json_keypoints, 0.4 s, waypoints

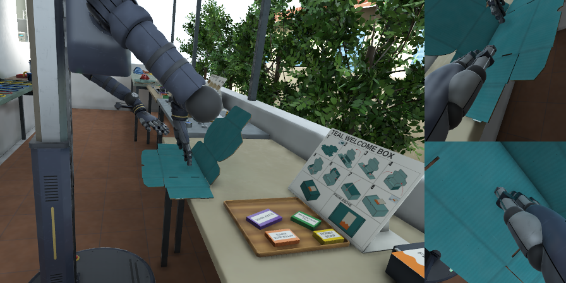R 267 -46 875, -63 -4 -78, 78 6 -63, 29, tips 55 104 74, 27 143 97, 5 153 102, -18 145 97, -40 123 85. L 254 260 833, 15 -23 -96, -51 81 -27, 29, tips 56 -104 74, 26 -143 97, 4 -153 102, -18 -145 97, -40 -122 86. Base. Camera 36 -1048 1234, 37 89 -28, 93 -35 11
{"right": {"points": [341.8, -40.9, 968.5, 247.6, -47.2, 890.4, 286.0, -44.2, 859.5], "thumb": [55.2, 103.8, 74.3], "index": [26.9, 143.2, 97.3], "middle": [4.7, 153.1, 101.6], "ring": [-17.6, 145.3, 97.1], "little": [-39.8, 123.0, 85.0]}, "left": {"points": [236.2, 287.5, 948.7, 241.3, 280.3, 826.5, 266.7, 240.1, 840.0], "thumb": [55.9, -103.9, 74.0], "index": [26.5, -143.4, 97.2], "middle": [4.3, -153.3, 102.2], "ring": [-17.6, -145.2, 97.4], "little": [-39.5, -122.5, 85.6]}, "base": [0.0, 0.0, 0.000]}

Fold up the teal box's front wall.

{"right": {"points": [343.6, -41.0, 939.4, 248.1, -46.7, 863.0, 285.7, -44.3, 831.6], "thumb": [55.3, 103.8, 74.3], "index": [26.1, 142.6, 97.9], "middle": [4.3, 151.9, 103.8], "ring": [-17.7, 145.3, 97.2], "little": [-39.9, 123.3, 84.7]}, "left": {"points": [118.4, 227.4, 929.4, 127.4, 217.9, 807.6, 158.6, 182.8, 822.6], "thumb": [55.6, -103.9, 74.3], "index": [26.9, -143.0, 97.4], "middle": [4.3, -153.2, 102.3], "ring": [-17.7, -145.3, 97.3]}}
